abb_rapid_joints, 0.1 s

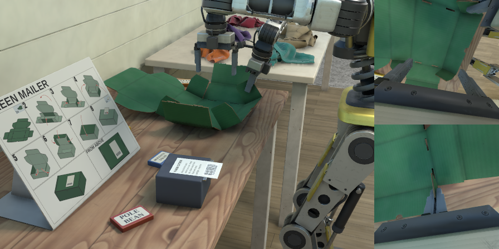R joints 71 41 -100 125 48 -81 92, 359 -123 70, 28 -1 -96, -3 -100 0, 2. L joints 98 19 -106 93 99 -78 -18, 431 37 175, -3 0 -100, -100 1 3, 110. Torso joints 437. Base. Camera -26 1405 612, 35 -85 -40, -93 -38 0
T_ROB_R: MoveAbsJ [70.7,40.9,-100.5,125.3,48.1,-80.6,92.3], vmax, fine, tool0;
T_ROB_R: g_MoveTo 2.1;
T_ROB_L: MoveAbsJ [98.4,18.6,-105.5,93.4,99.1,-77.5,-18.1], vmax, fine, tool0;
T_ROB_L: g_MoveTo 110.0;
Set_torso [436.5];
Set_base [0.0,0.0,0.0];

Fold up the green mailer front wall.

T_ROB_R: MoveAbsJ [72.3,39.6,-97.2,117.0,62.9,-79.4,82.8], vmax, fine, tool0;
T_ROB_R: g_MoveTo 0.0;
T_ROB_L: MoveAbsJ [98.3,18.6,-105.5,93.3,99.2,-77.5,-18.2], vmax, fine, tool0;
